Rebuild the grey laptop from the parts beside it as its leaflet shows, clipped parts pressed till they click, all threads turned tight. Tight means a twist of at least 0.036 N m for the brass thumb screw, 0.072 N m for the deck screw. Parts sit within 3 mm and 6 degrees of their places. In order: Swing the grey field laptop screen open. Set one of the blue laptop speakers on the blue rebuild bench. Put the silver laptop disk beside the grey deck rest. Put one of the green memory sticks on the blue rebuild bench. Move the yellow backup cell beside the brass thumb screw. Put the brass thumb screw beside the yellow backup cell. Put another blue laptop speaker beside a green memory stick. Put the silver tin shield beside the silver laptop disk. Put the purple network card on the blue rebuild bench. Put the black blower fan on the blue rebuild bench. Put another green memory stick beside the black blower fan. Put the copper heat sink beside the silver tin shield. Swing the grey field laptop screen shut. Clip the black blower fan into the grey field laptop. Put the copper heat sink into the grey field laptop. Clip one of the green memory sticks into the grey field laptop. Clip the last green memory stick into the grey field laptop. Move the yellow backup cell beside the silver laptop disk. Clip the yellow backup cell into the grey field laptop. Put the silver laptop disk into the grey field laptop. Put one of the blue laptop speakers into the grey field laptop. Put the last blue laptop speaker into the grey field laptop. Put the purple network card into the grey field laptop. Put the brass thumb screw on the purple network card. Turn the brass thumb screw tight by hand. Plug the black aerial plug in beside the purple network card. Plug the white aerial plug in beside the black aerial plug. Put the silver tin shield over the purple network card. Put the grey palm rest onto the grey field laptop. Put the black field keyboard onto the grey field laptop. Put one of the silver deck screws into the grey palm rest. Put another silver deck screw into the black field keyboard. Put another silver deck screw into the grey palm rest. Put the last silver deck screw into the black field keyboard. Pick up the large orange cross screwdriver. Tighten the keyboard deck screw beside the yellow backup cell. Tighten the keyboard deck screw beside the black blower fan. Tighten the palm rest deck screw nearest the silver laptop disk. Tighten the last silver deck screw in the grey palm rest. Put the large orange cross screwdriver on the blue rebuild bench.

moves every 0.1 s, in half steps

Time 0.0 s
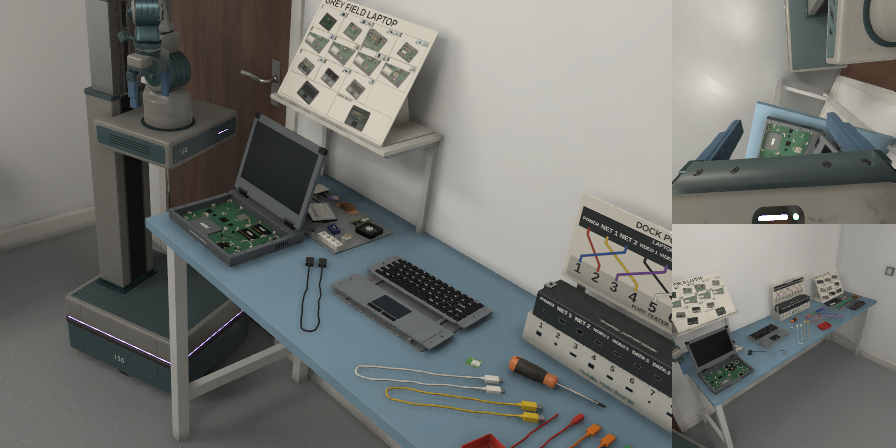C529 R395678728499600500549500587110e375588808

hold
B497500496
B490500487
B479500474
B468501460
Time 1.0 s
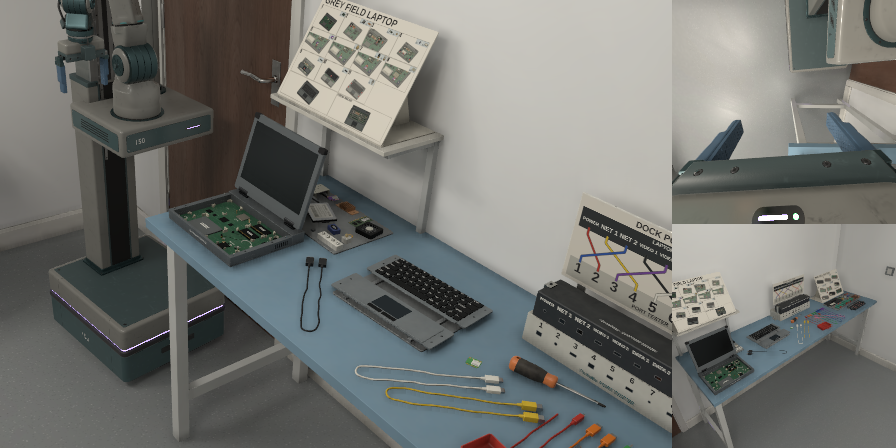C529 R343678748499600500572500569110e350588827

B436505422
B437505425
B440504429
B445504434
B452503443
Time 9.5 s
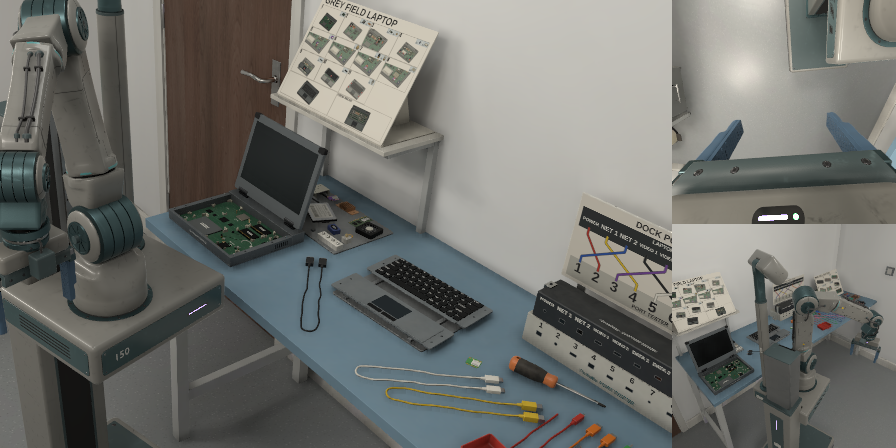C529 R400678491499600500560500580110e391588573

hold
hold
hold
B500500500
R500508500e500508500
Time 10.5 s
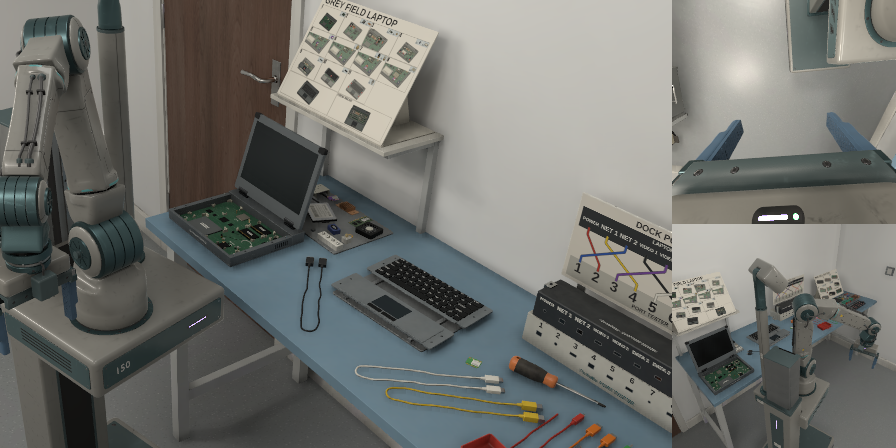C529 R400689491499600500560500580110e392596572

R500548500e501542498
R500540500e499542502
R500538500e499542502
R500540500e499542502
R500542500e500542500
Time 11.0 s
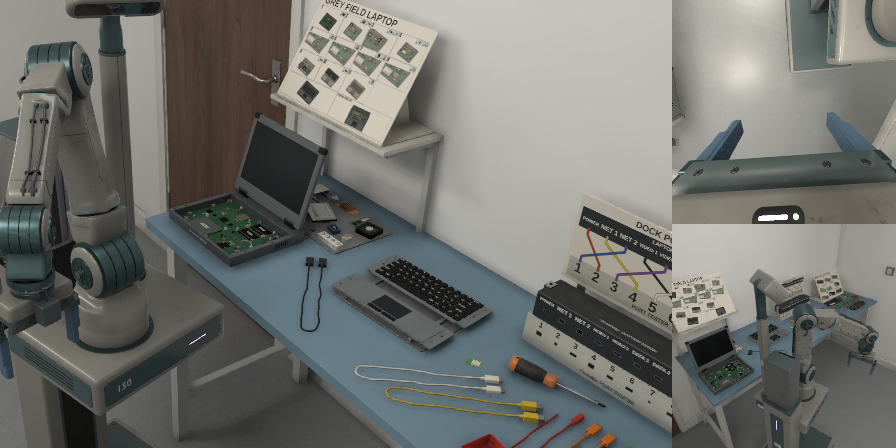C529 R400701491499600500560500580110e392608572

R500542500e500542500
R500540500e500542500
R500540500e500542500
R500540500e500542500
R500542500e500542500
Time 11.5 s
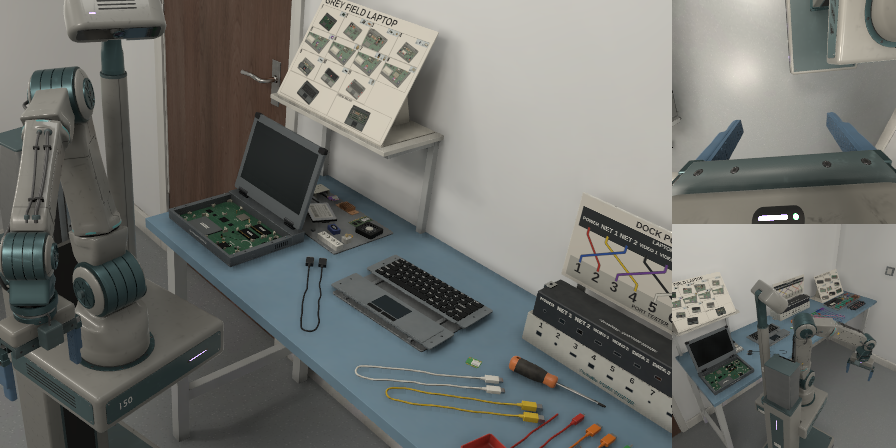C529 R400712491499600500560500580110e392619572

R500540500e498542499
R500534500e496542503
R500522500e495536504
R500510500e496520503
hold
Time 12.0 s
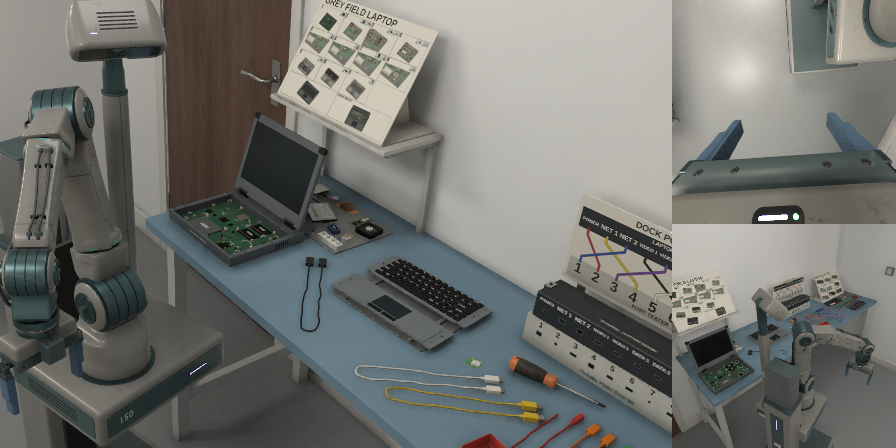C529 R400718491499600500560500580110e391628573

hold
hold
hold
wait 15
R513498514502500501460
R527496534505502503460
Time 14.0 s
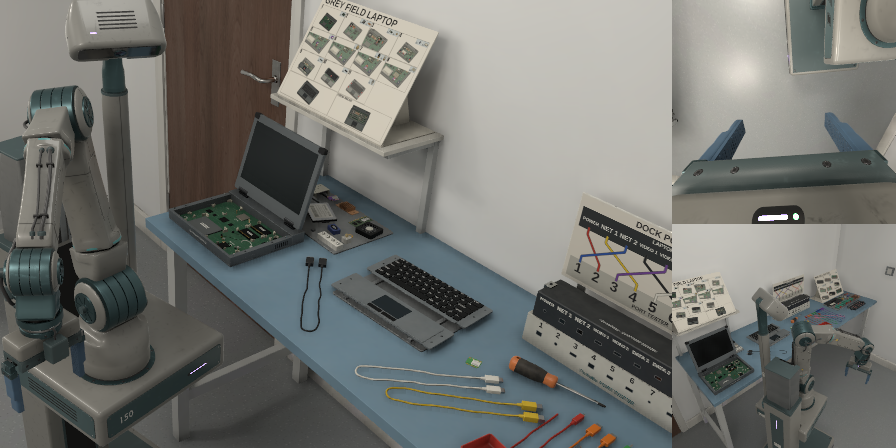C529 R402718493498600501560500580089e390628573

R549492560509502508460
R567490581513504510470
R579490595515504511500
R583488602517504510500
R586488604517504510500
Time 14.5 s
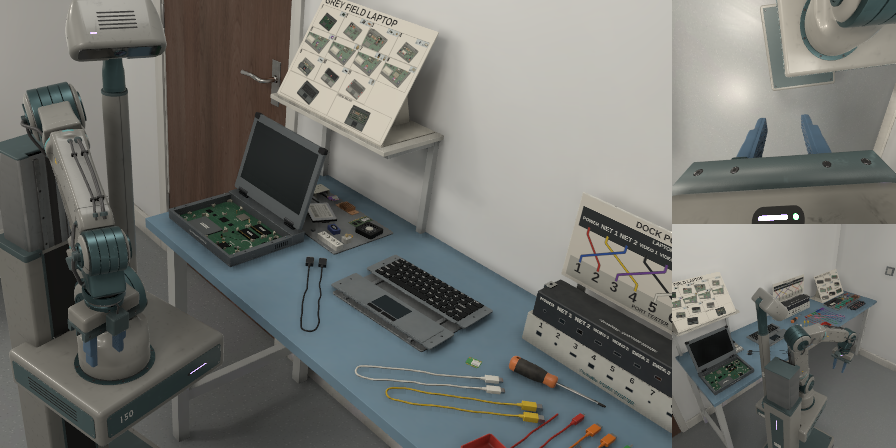C529 R421715515490599513563497578044e385630580

R588486605516504512500
R588486605516504512500
R588486605519504511500
R587486606519504511500
R587486606519506511500
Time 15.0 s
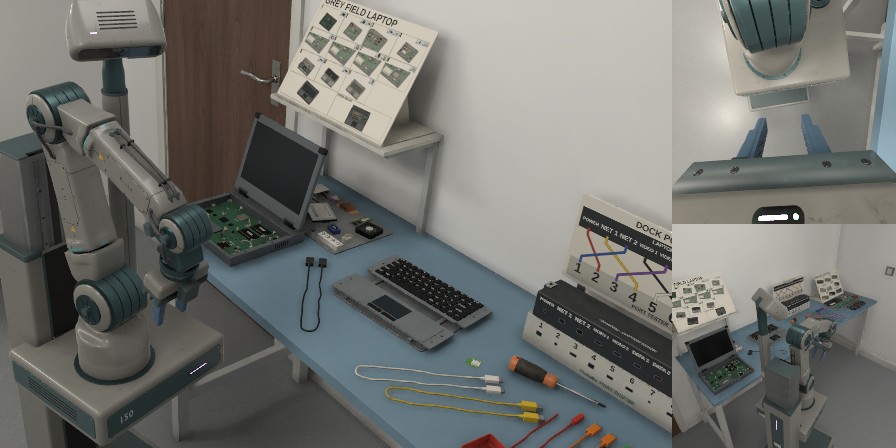C529 R444711543479594527566494575044e388629578

R584486607518506513500
R581488610519506515500
R572490616521508519500
R565490621525510521500
R561490624526512524500
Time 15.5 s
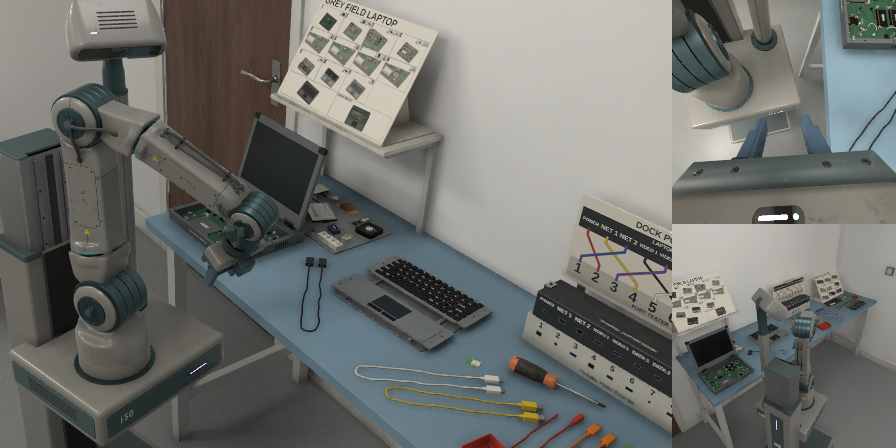C529 R463708573467583544573493568044e402627571

R560490626526510526500
R560488626525510528500
R558488625525510528500
R558488625524510527500
R560488626524510527500
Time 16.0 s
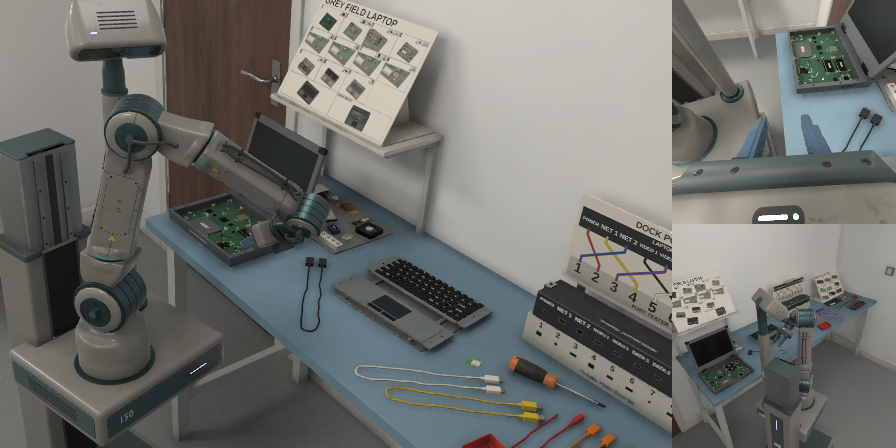C529 R478706606452562562579500561044e426628566

R561488624524510530500
R561488624524508530500
R562486622522508531500
R562486622522508531500
R562486622524506532500e602556527
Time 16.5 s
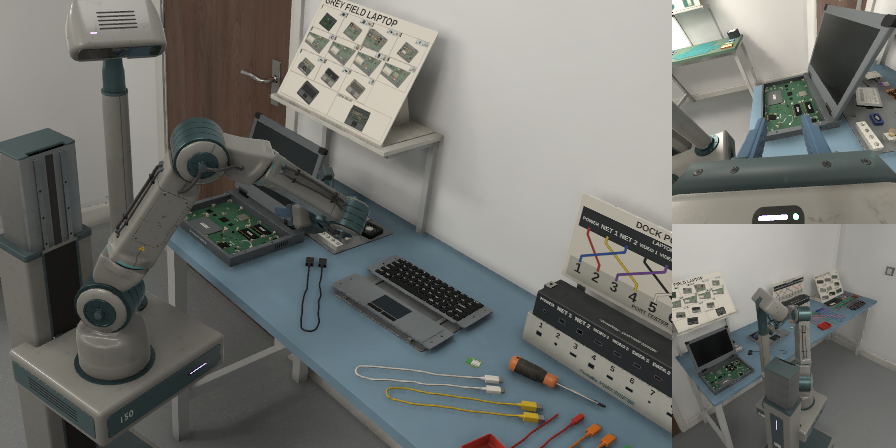C529 R494703638443534575581511557044e453638566

R562486622524506534500
R562486622523506536500
R564484619524504539500
R561484615526502540500
R557486603524502539500
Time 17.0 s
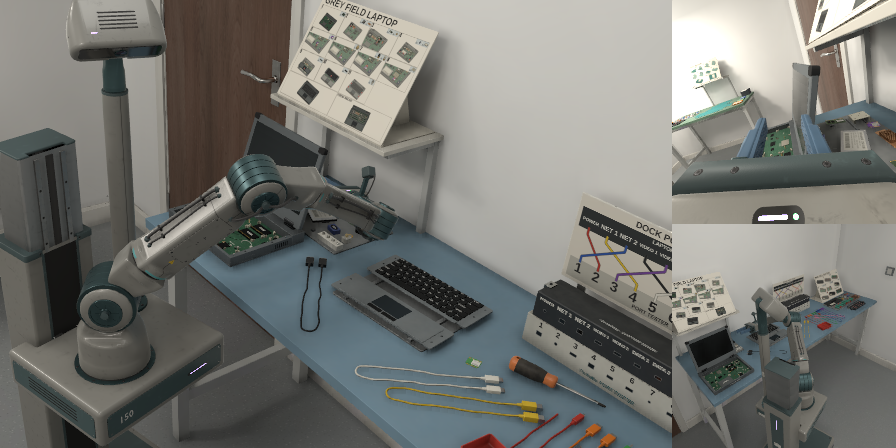C529 R510699670438497579575526560044e479659577

R544488577520502530500
R529492551513502519500
R514496524506502510500
R507500508
R502500501502502501500
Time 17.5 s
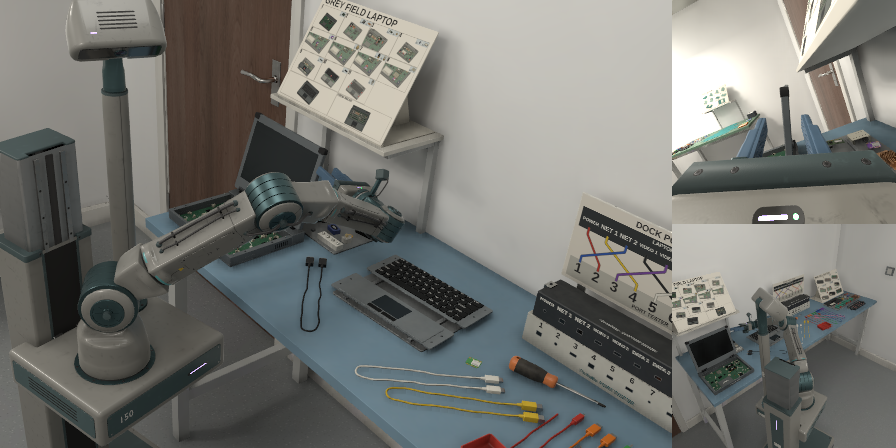C529 R515697679440484578572531562044e487671584

hold
R500500500500500500482
R493498508
R486498517
R477494528
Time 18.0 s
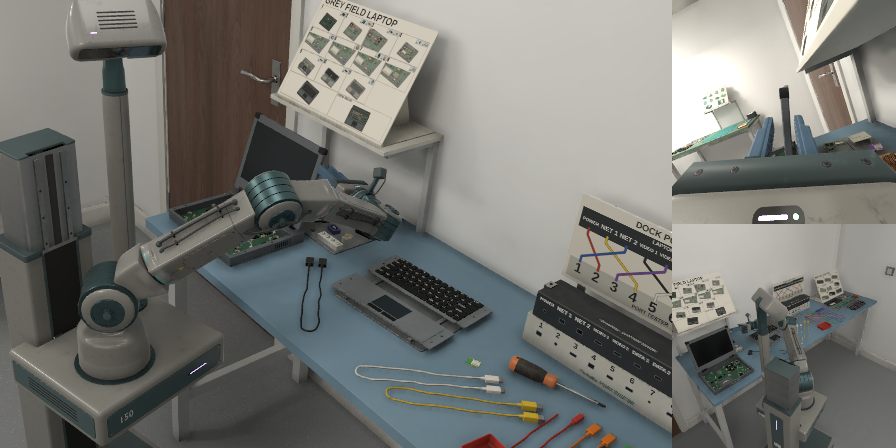C529 R513697682440484578572531562026e486670584

R472492537
R474492534
R482494524500502500474
hold
R495498502
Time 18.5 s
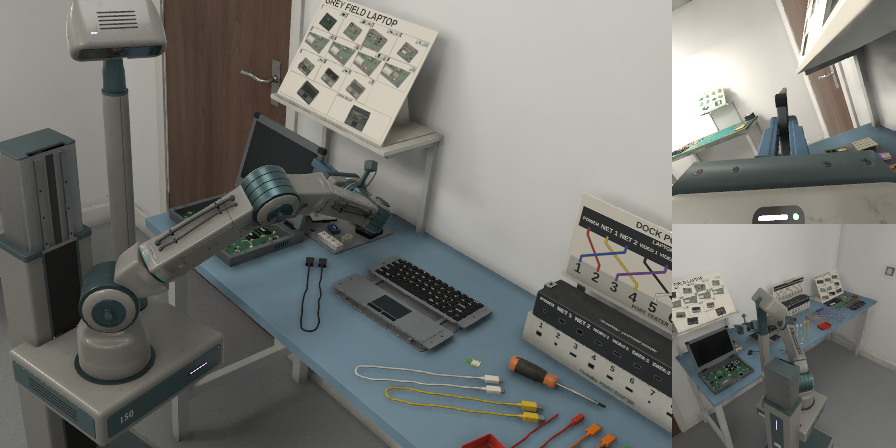C529 R509696688441484579573530561011e485668587

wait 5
R496498500500498500500
R490496497504498497500
R483494490508498491500
R469492478514498483500
R458492469521498475500e482472483
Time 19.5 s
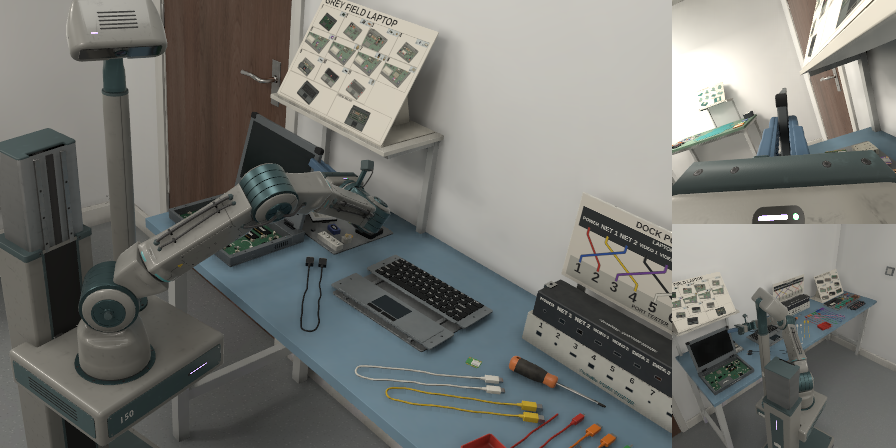C529 R506695686440483578575523562012e484666585

R450494463523498472500
R446496461524498470500
R446502461524498470500
R446506461524498470500
R446512461524500470500
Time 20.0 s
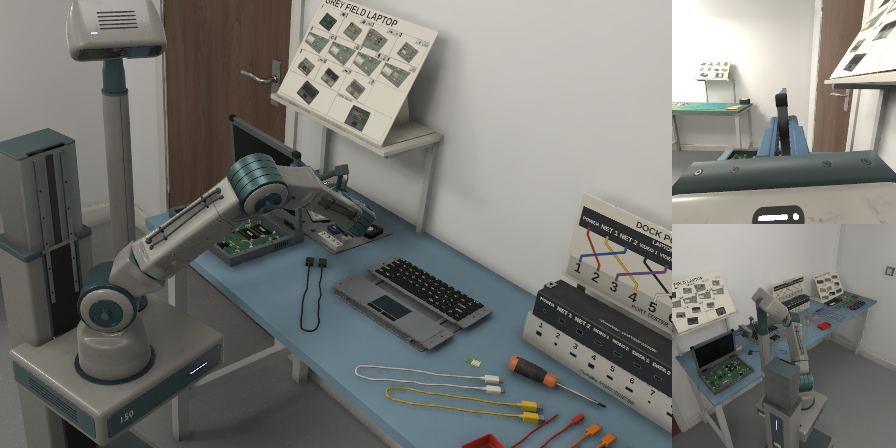C529 R494694675435482574576487564011e479659579

R446516461524500470500
R448520462524500470500
R450524463524500470500
R452528464524500470500
R453534465524500470500
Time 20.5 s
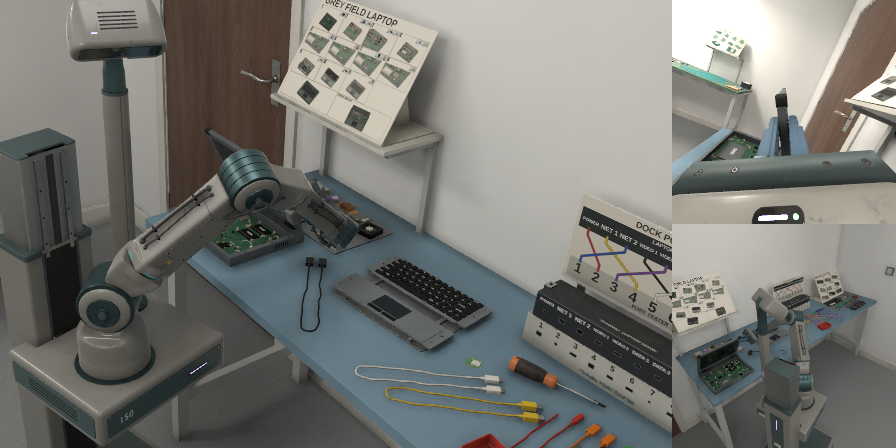C529 R481699665430484570567451556012e475654573

R455538466524500470500
R457542467524500470500
R459544470524500470500
R463546472523500472500
R468546475521500475500e505506496
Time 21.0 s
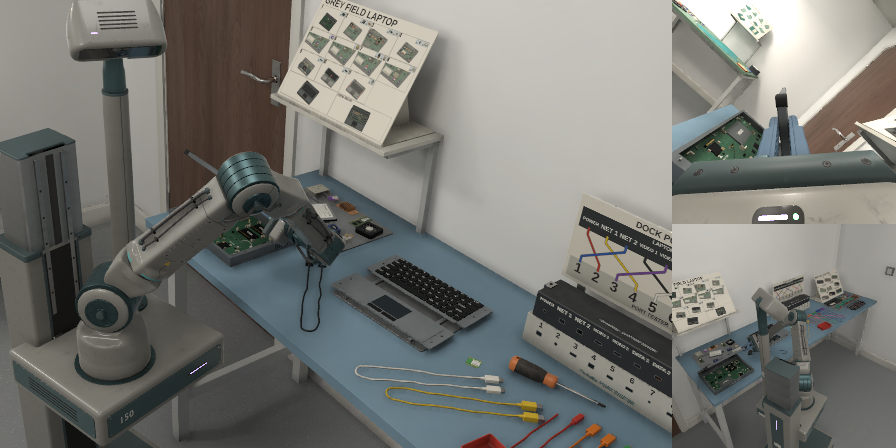C529 R472710657426489566548422541011e475654569

R472542480519500479500
R478538483515500481500
R478534485513500485500
R484526488510500490500
R487516490506500494500
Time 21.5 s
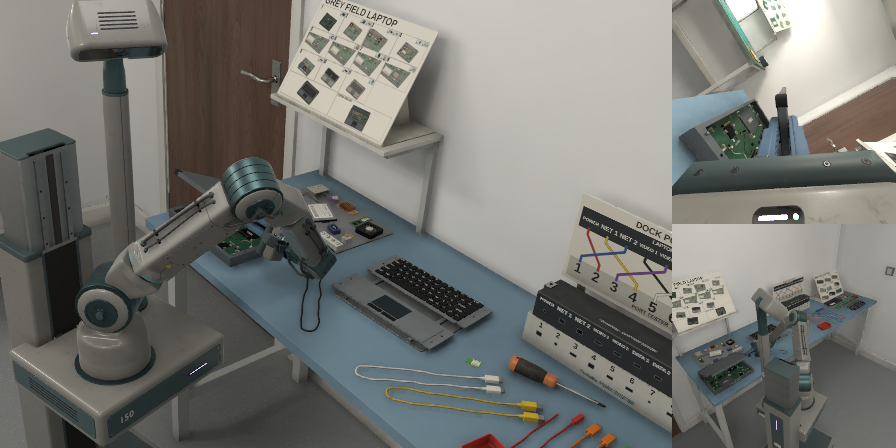C529 R467719653424493565532409527011e477657568

R490508494503500499500
hold
hold
hold
R498500499500500500500
hold
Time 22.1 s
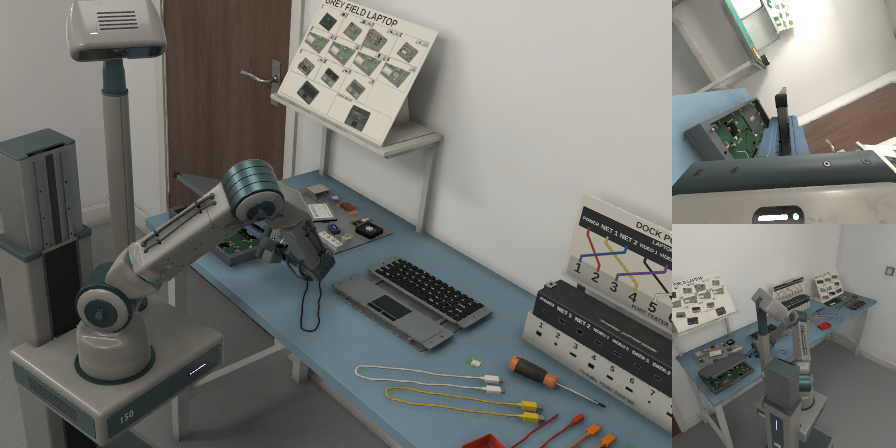C529 R466721653424494565530408526011e478657568

hold
hold
R500500500
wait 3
R500500500500500500516
hold
hold
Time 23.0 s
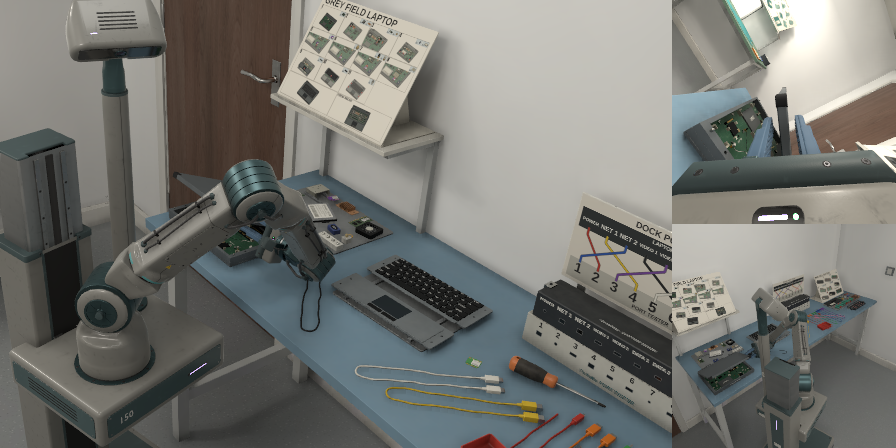C529 R467721653424494565529408526028e478657568

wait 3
R501500498
R505500491499500502500
R513498482498500503500
R527496476497500501500
R542492478495502493500
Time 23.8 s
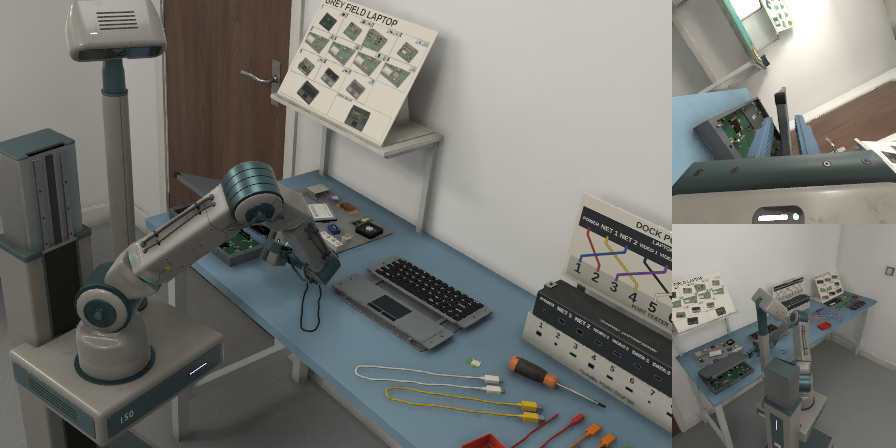C529 R471720649424495565530409527028e478657566

R555476496490504476500
R558458519484506459540
R561440543481508441540
R564430557477508427540
R569426564474508424540
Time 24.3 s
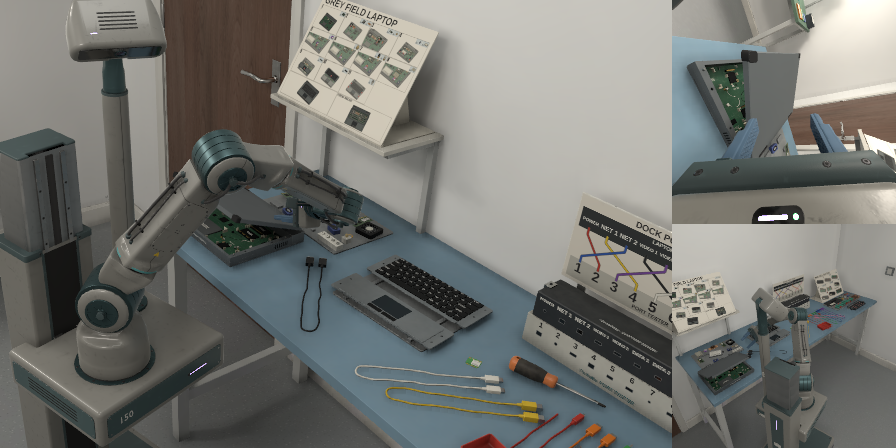C529 R488706657437541566486410542082e464645570

R571424565472506423540
R573422562473504421513
R573420562472502423500
R573422557472502427500
R567430552476502433500
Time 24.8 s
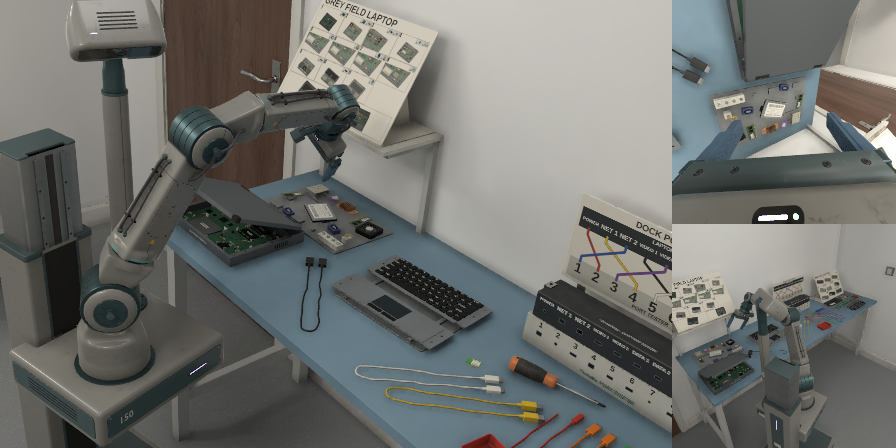C529 R508686673484585551437452561110e452639583

R550446537482502451500
R533466523488502468500
R517486510493500484500
R505496503
hold
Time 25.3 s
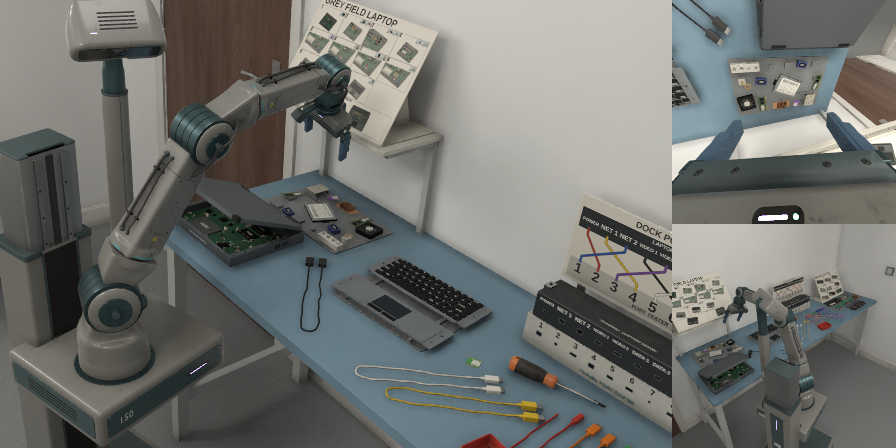C529 R514679678502590543429470564110e451640591

hold
hold
R497502501500502500460
R492514507499512506460
R482532515498524515460
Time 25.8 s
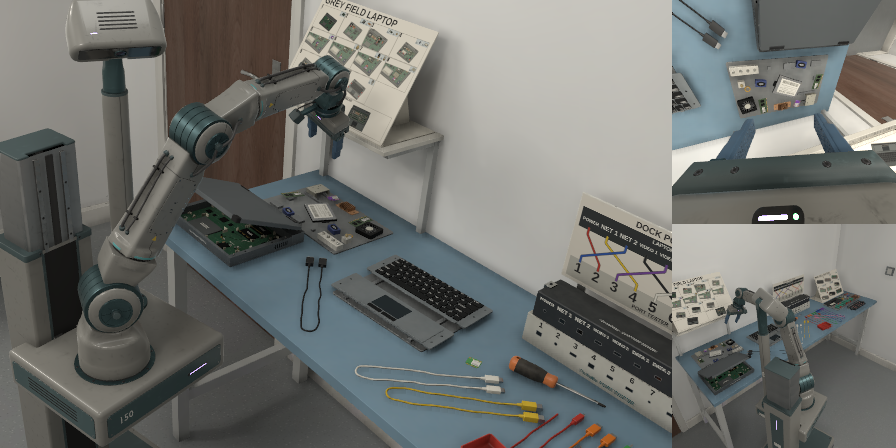C529 R513681679502590543434468569068e450640591

R468556528496544528460
R455578539495564538464
R446592547492576543500
R445596549489580544500
R449596554489582544500
